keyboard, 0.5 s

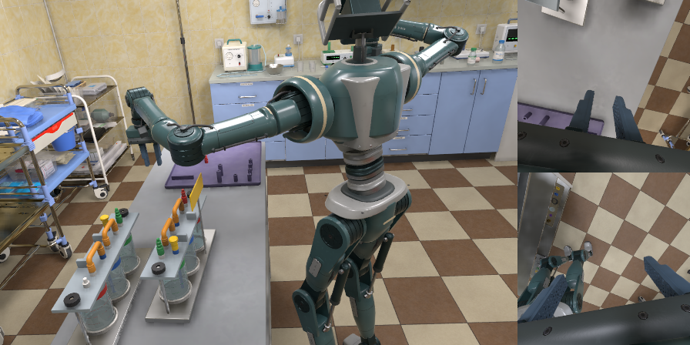R 420 392 1558, 0 100 0, 78 0 63, 110. L -367 515 1103, 3 100 0, -100 3 1, 28. Base. Camera 731, -3 46 89, 100 5 0

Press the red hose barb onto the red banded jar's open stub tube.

L> d15 f19 w115
